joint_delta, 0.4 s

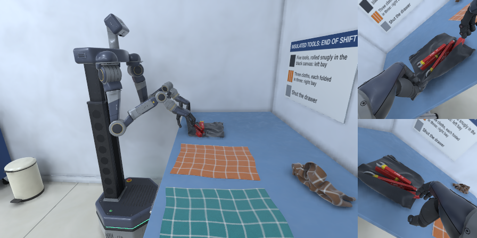R joints 39 11 -55 111 2 -72 19, 487 -114 893, 14 10 -99, 99 5 14, 60, tips 15 9 124, 21 85 126, 4 85 125, -12 85 122, -27 84 111. L joints 39 16 -64 114 -1 -82 28, 464 103 901, 8 -5 -100, -100 3 -8, 0, tips 14 -38 126, 21 -50 125, 4 -49 126, -13 -47 122, -28 -49 110. Torso joints 602. Base. Camera 587 -1226 1282, -12 95 -30, 99 12 -4

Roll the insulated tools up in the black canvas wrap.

R500500500500500500500499t500500500i500500500m500500500r500500500l499504498 L516476493525482501484500t503477492i499512495m501507496r500500500l500500500 B500500500
